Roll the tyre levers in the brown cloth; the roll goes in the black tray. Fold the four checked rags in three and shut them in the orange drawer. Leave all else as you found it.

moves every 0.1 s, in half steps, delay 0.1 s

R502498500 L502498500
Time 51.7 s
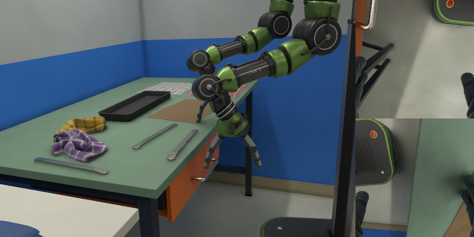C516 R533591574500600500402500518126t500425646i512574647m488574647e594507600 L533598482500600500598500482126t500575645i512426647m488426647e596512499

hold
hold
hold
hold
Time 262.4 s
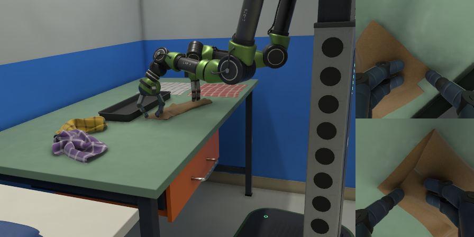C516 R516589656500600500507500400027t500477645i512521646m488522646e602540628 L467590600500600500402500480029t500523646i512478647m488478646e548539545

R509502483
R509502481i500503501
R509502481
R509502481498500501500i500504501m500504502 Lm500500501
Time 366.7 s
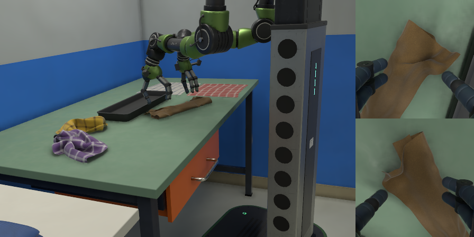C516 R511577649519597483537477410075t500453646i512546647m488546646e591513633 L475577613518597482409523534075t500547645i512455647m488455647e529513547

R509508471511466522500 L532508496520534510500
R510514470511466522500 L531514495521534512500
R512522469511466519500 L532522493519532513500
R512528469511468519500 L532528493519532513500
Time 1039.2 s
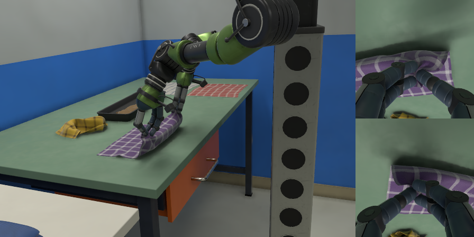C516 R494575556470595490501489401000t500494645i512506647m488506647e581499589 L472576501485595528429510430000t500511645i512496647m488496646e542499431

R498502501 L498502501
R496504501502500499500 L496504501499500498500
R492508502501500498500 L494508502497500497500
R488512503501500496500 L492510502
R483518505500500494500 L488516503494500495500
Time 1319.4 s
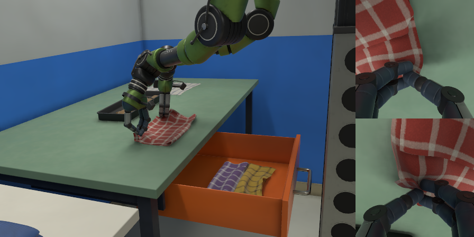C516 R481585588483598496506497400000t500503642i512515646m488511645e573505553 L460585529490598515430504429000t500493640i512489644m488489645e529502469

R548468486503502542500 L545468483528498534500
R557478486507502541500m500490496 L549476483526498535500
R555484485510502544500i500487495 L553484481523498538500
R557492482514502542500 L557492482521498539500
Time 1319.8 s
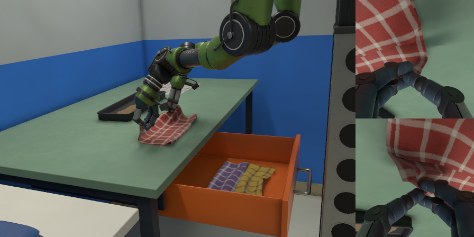C516 R489581586460592499505502400000t500504642i512515646m488510644e593507548 L467580527472592528430501428000t500493640i512489644m488489645e542506455

R557500480516502541500 L559502481519498540500
R557508480516504541500 L557510480519496540500
R552518479515504539500 L553518481517496539500
R548526481514502537500 L549526483516498537500
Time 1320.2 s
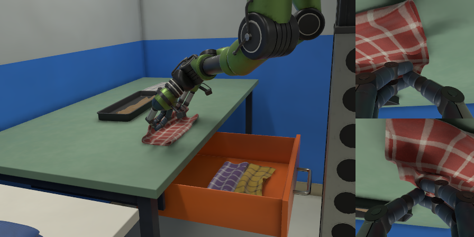C516 R496581584443582507502510401000t500505641i512515646m488510644e605505546 L475580525454581536432494427000t500493640i512489644m488489645e548507446

R541530484511502530500 L540528487513498529500
R532530488508500523500 L532530488511500521500
R522524490505500515500 L521522493507500512500
R515516494502500510500 L513516494503500507500
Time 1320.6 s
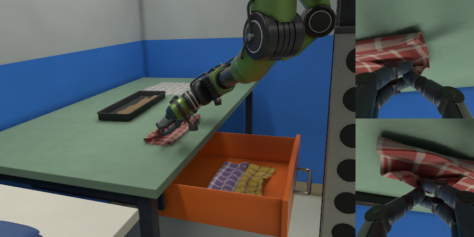C516 R502585582431571512499516401000t500505641i512516646m488510644e613504545 L481585523441570540435488425000t500493640i512489644m488489645e549506442

L507508497502500504500
L504504498
hold
Lt500495496
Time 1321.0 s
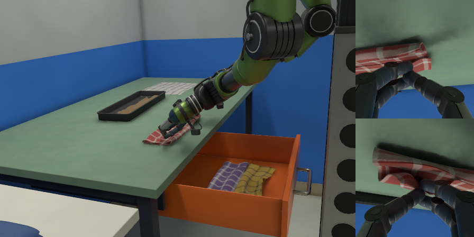C516 R504587581428569513499517401000t500505641i512516646m488510644e614504545 L482586522440568541435488425000t500494640i512490644m488490645e549506442

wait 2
Ri500486495 Lt500498499i500505498m500506498
Lt500503502i500500501m500501500
Lt500511505i500498502m500498502
Li500501502m500501502
Rm500492497 Lt500508504i500503501m500503501
Li500504500m500504500
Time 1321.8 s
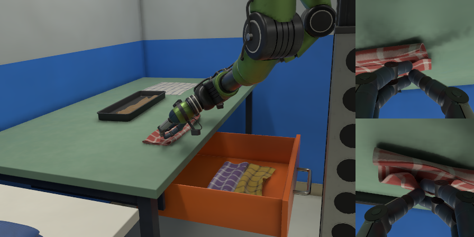C516 R504587581428569513499517401000t500505641i512516646m488510644e614504545 L482586522440568541435488425000t500502644i512488646m488489646e549506442

Li500505500m500505500
Li500505500m500505500
Lt500494497i500504498m500504498
Lt500487494i500509496m500509496
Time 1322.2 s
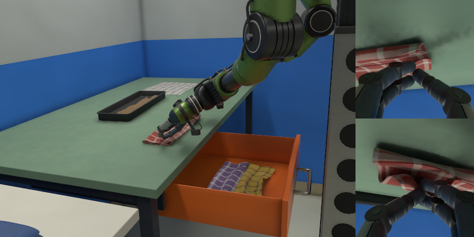C516 R504587581428569513499517401000t500505641i512516646m488510644e614504545 L482586522440568541435488425000t500505645i512494647m488494647e549506442

Lt500482490i500513493m500513493
Lt500489494i500509496m500509496
Lt500496498i500503498m500504498
Lt500501501i500499500m500499500
Lt500501500
hold
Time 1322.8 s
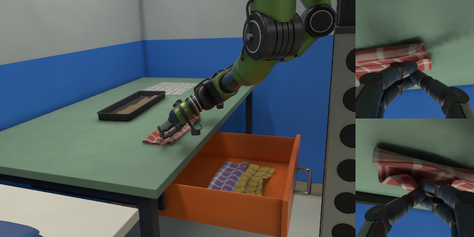C516 R504587581428569513499517401000t500505641i512515646m488510644e614504545 L482586522440568541435488425000t500502644i512494646m488494646e549506442

hold
hold
Li500501500m500501500
Lt500499500
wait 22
R500498500 L501494497497502499500t500501500i500499500m500500499
R498498501 L499490498492504497500t500510502i500491501m500491501
R496496502 L499482498484508494500t500522502i500484501m500484501
R493494503 L497474499478512490500t500525501i500479501m500478501
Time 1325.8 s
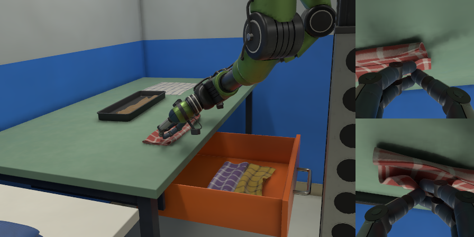C516 R504587581428569513499517401000t500506641i512515646m488510644e614504545 L482586522441569541434487426000t500505645i512492646m488493646e549506441

R491494504501498502500 L497470497475516487500i500484500m500484500
R491492504 L497468497475516487500
R493494505 L498474496478514490500
L499480498483510492500
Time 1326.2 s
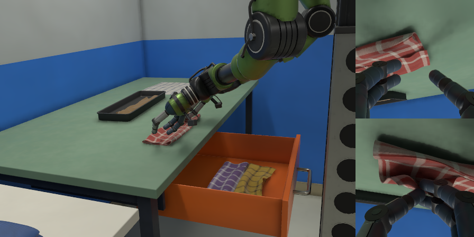C516 R502586582428568512499517401000t500506641i512515646m488510644e613504545 L481582522448578535428482433040t500529646i512472647m488472647e550506440

hold
R500498500
hold
hold
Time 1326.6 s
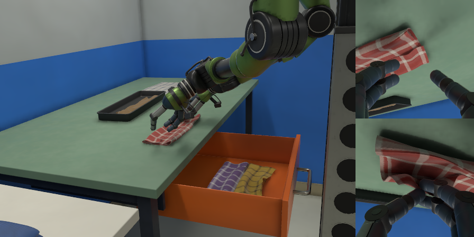C516 R501585582428568512499517401000t500506641i512515646m488510644e613504545 L481579522453582532424480438042t500530646i512471647m488471647e550506440

L499498498497502499500
Rt500502498i500491496m500496498 L499498498495506498500
R504500498499500498500t500486503i500498499m500503501 L497498499488512497500
R506500499t500481504i500504500m500508502 L496498500482516495500
R509500500498500496500t500476505m500508502 L492496501476522491500
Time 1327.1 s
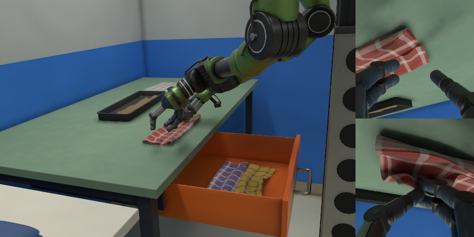C516 R501585582428568512499517401000t500503641i512514646m488511645e613504545 L481579521454584531422479441042t500530646i512471647m488471647e550506440

R509500500t500484502i500505501 L489494500474526490500
R511500500498500496500t500492501 L487494501473530488500
R513502499500500496500 L487494501473532488500
R516500497498500496500 L487496501475532487500
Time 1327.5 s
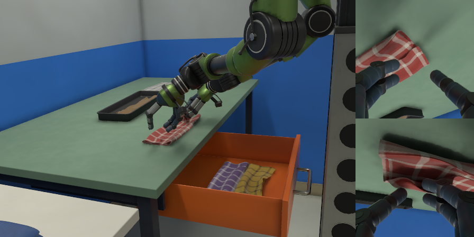C516 R503586582429570512500516401021t500480645i512519646m488518646e614504544 L479579522463590524414477455042t500530646i512471647m488471647e550506442

R520500496498500496500 L487498501476532484500
R522498495498500496500 L488500503476532484500
R524498496498500494500 L488500503478534484500
R526496495497498493500 L488500503478534485500
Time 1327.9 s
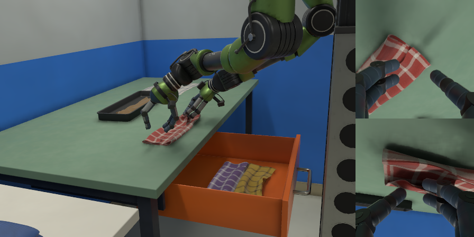C516 R506586582431572511500515401022t500480646i512519646m488518646e617503543 L477579522476596515405480477042t500530646i512471647m488471647e548507445

R524494494497498493500 L490502502480534485500
R521490493496498491500 L490502502480536485500
R519486494497500488500 L492504501481536482500
R515474495496500482500 L492506501484534483500
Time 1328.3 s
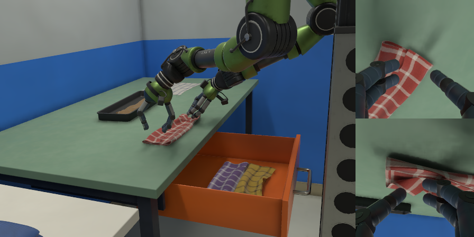C516 R509585581434574509502514401022t500480646i512519646m488518646e619502543 L476580522486599509401486496042t500530646i512471647m488471647e547507448

R509458496494500476500 L493510499488532481500
R505446496494500470500 L493510499490530482500
R503444497493498468500 L492510497494526485500
R500454496493498475500 L495508498495518489500
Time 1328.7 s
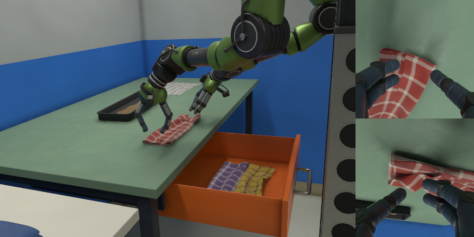C516 R511580581443582507503511401022t500480646i512519646m488518646e621502542 L475581522497600502401497516042t500530646i512471647m488471647e544506451

R501466497494498481500 L497506497497512493500
R501480497
hold
hold
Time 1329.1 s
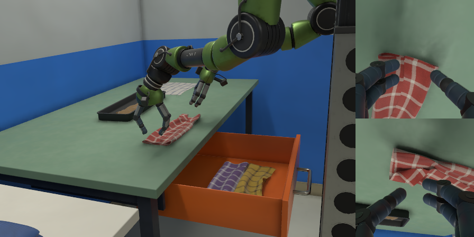C516 R511574581454589504505507400022t500480646i512519646m488518646e619502542 L474582522502600499403503524042t500530646i512471647m488471647e543506453

L502498499
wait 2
L502500499t500497499i500502499m500502499
L503502501500502500500t500492498i500506499m500506499
L504508505t500497499i500502499m500502499
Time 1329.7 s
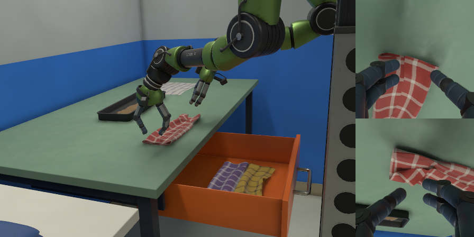C516 R512574580454589504505507400022t500480646i512519646m488518646e619502542 L474582522503600499403503524041t500530646i512471647m488472647e543506453

L505512507500504500500t500492498i500506499m500506499
L507516510500506500500t500502501i500500501m500499501
L507516512501506502500i500499501
L507520512501506502500
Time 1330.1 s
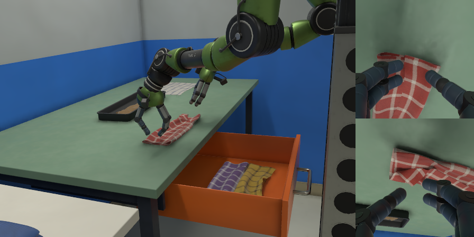C516 R512573580454589504505507400022t500480646i512519646m488518646e619502542 L474584523503600499404503526030t500523644i512476646m488476646e542506454

L506520508m500499500
L504520505500504500500
L505520502
L504516500
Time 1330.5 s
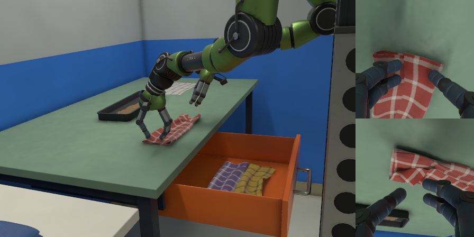C516 R512574580454589504505507400022t500480646i512519646m488518646e619502542 L475588525502600499404502529036t500527645i512474647m488474647e541506455

hold
L502504499
hold
hold
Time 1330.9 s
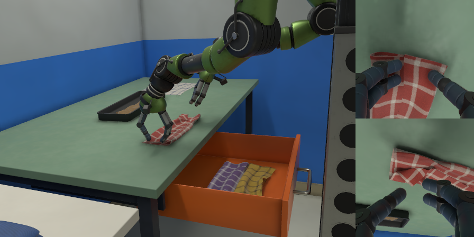C516 R512574580454589504505507400022t500480646i512519646m488518646e619502542 L475590525502600499405502530036t500527645i512474647m488474647e541506455

hold
L499500498
L499500498499500498500
hold
L502502499498500496500
hold
